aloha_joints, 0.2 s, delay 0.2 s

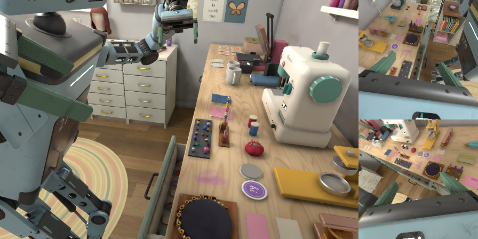R joints 36 81 59 136 -55 94 35, 268 -318 411, 62 48 -62, 49 -86 -17, 110. L joints 92 51 -23 110 -59 93 -32, 415 202 375, 3 -81 -59, -99 7 -15, 110. Torso joints 440. Base. Camera 406 -601 529, 3 86 -50, 100 -1 4
[1.600, 0.884, -0.409, 1.912, -1.029, 1.618, -0.559, 1.00, 0.626, 1.415, 1.031, 2.374, -0.953, 1.634, 0.604, 1.00, 0.440, 0.000, 0.000, 0.000]

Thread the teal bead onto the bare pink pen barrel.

[1.568, 0.905, -0.421, 1.962, -1.078, 1.569, -0.507, 0.60, 0.626, 1.413, 1.031, 2.373, -0.953, 1.635, 0.603, 1.00, 0.440, 0.000, 0.000, 0.000]
